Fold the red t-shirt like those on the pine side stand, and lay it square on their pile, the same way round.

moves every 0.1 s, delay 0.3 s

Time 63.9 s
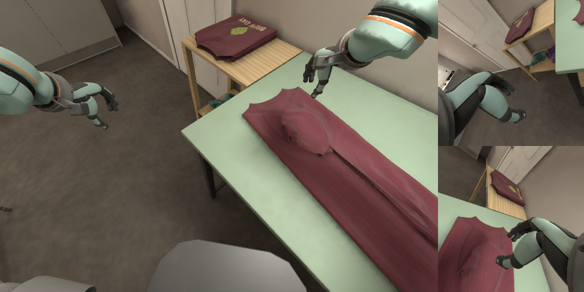C559 R555578337500600500501500600044t513511604i518567605m503568605e601502262 L431583321500600500495500400044t513489604i518432605m503432605e372531253

hold
hold
hold
hold
hold
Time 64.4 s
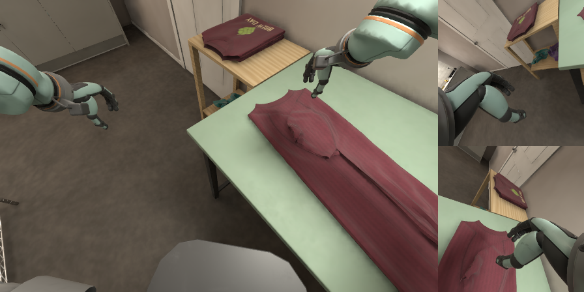C559 R555578337500600500501500600044t513511604i518567605m503568605e600502263 L431583321499600500496500400044t513489604i518432605m503432605e371531252

hold
hold
R499499499500500501500
R496500499500499503500
R491502500499498506500e499503504
R485503500499497509500e498504506
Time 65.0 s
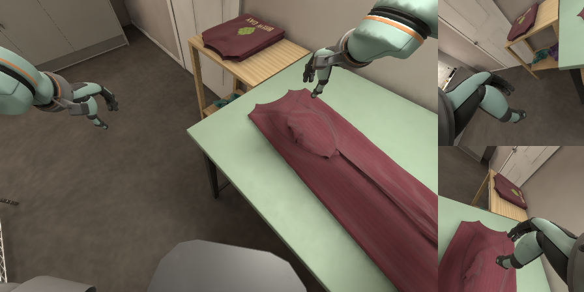C559 R555578337500600500501500600044t513511604i518567605m503568605e600502263 L431583321500600500496500400044t513489604i518432605m503432605e371531252

R479503501499496513500e499507507
R474503502499496517500e499508508
R469502502499496520500e499511510
R466498504500496523500e499514512
R464495505501497527500e500514511
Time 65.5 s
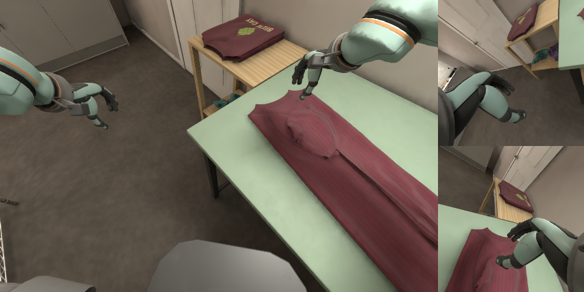C559 R547580338486599498496502600044t513511604i518567605m503568605e599504265 L431583321500600500496500400044t513489604i518432605m503432605e371531252

R463490507501499531500e499517513
R464484511502500534500e500521513
R469478514504502536500
R477472518506505539500
R487469522507509540500e500525513
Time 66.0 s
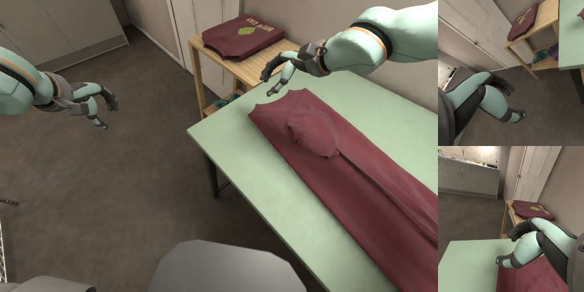C559 R526578341443582495490499600044t513511604i518567605m503568605e599510271 L431583321500600500496500400044t513489604i518432605m503432605e371531252

R499468526509513540500e497526514
R513468529511517540500e497529514
R529471532511522541500e497531513
R546477538505529542500e497534512
R556487544495532544500e495532511
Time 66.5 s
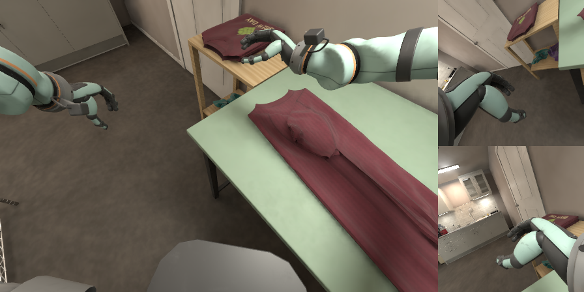C559 R515562354404524512509485599044t513511604i518567605m503568605e598522278 L431583321500600500496500400044t513489604i518432605m503432605e371531252

R560500546484531546500e491527511
R559512542477528549500e491523509
R554524533475526552500e490521508
R549536523476525553500e489520508
R545544514477525555500e490518506
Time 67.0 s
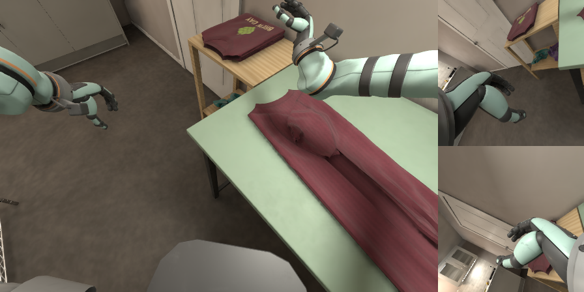C559 R540551378434456561561516578044t513511604i518567605m503568605e596537283 L431583321500600500496500400044t513489604i518432605m503432605e371531252

R542547505480526560500e493516504
R541546496485530565500e497513502
R539541488490536568500e501509500
R533535483493540568500e503506498
R523529481495542566500e504505498
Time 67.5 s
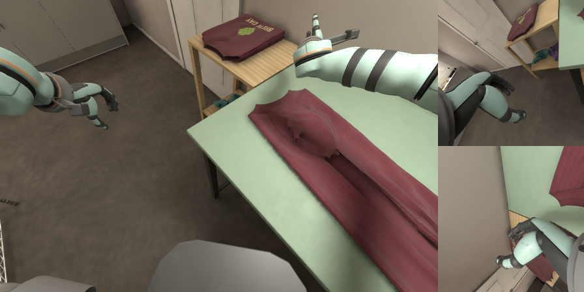C559 R570572391521467592522593528044t513511604i518567605m503568605e593548286 L431583321500600500496500400044t513489604i518432605m503432605e371531252

R512523481495542561500e503504498
R502516483495539556500e504504498
R497509486494536551500e503504498
R494503489494533545500e502504499
R492497492494529539500e501504499
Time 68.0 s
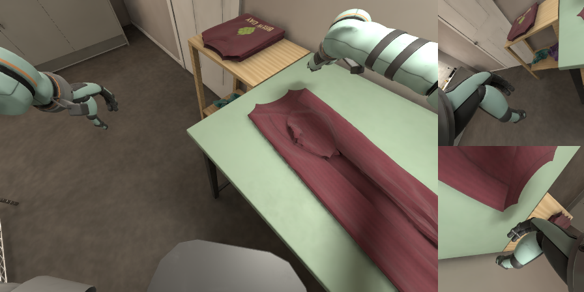C559 R587594381572549549432561540044t513511604i518567605m503568605e596551284 L431583321500600500496500400044t513489604i518432605m503432605e371531252

R492494494494524534500e501504499
R494493495495519528500e501503500
R496492497496515521500
R497493498497510515500
R498496498498506509500
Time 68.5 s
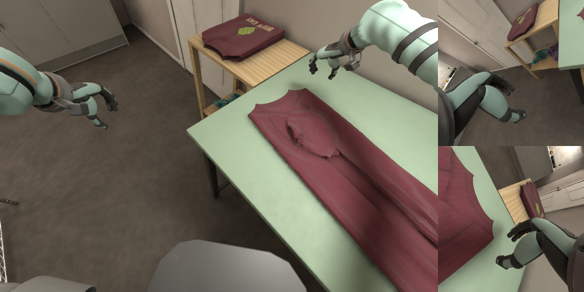C559 R581597375525597507439510579044t513511604i518567605m503568605e598552283 L431583321500600500496500400044t513489604i518432605m503432605e371531252

hold
R500498498500500501500
hold
hold
hold
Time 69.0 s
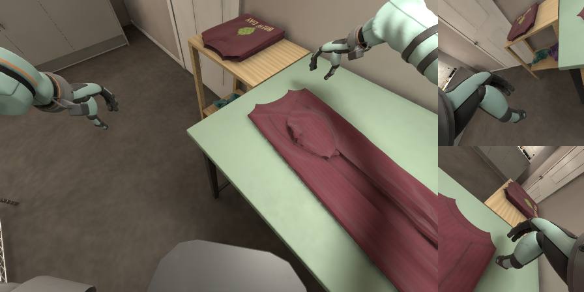C559 R579595375500600500453500588044t513511604i518567605m503568605e599553282 L431583321500600500496500400044t513489604i518432605m503432605e371531252

hold
hold
hold
R500498498
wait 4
Le500503503
Le498508504
Le498510504
Le498512504
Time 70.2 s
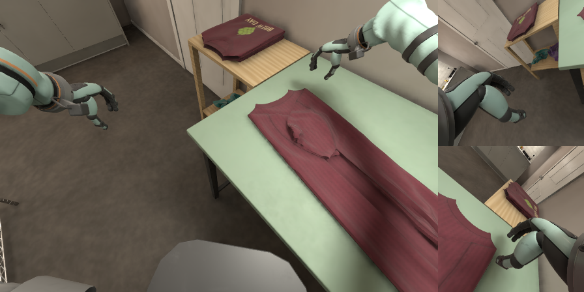C559 R579595374500600500453500588044t513511604i518567605m503568605e599553282 L431583321500600500496500400044t513489604i518432605m503432605e371531252

Le496520505
Le497525507
Rt500499501i500501500m500501500 L501499498t500501500e499526509
R500500498 L508501500e503508513
R500501498t500499500 L515502503500499500500e506492518
